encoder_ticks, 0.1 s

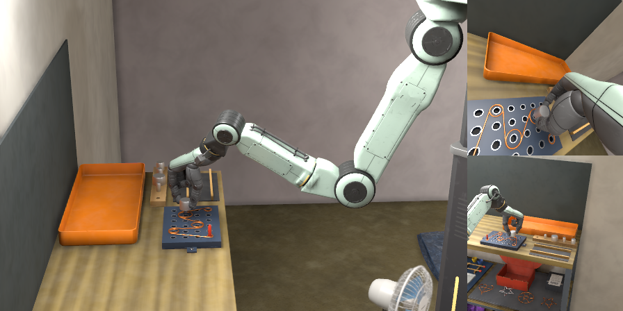R joints -40 17 103 -19 -86 27, 564 342 64, 3 1 -100, 99 15 3, 14, tips 20 33 149, 20 78 150, 8 54 76, -13 51 67. Torso joints 615. Base. Camera -828 1514 915, 67 -65 -37, -70 -72 0
1591,2241,3221,1831,1070,2356,14,20,33,149,20,78,150,8,54,76,-13,51,67,615,0,0,2048

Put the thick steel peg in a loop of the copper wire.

1592,2240,3215,1831,1078,2358,0,21,46,146,23,65,147,8,53,76,-13,51,68,615,0,0,2048
